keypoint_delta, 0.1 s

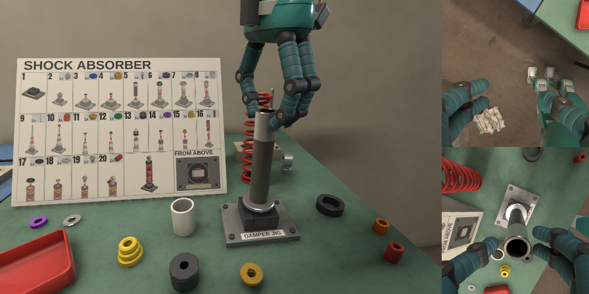R 63 74 275, 0 100 1, 53 0 -85, 38, tips 0 -28 145, 12 27 146, -12 27 147. L -367 -36 -109, 0 100 0, 79 0 61, 60, tips 0 39 145, 12 -38 146, -12 -38 146. Base. Head -38 25. Camera 275, 0 42 91, 100 0 0

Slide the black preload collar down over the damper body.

R500487500488500520512500480t500486500i500514500m500513499 L500500500504499503497499497t500500500i500500500m500500500
